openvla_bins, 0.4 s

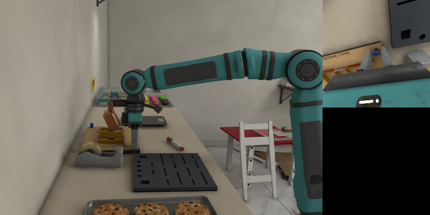R -97 130 1178, -3 98 21, 11 21 -97, 27. Base. Camera 404, 3 -98 -20

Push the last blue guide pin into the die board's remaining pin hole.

122 79 134 128 128 130 117 128 128 128
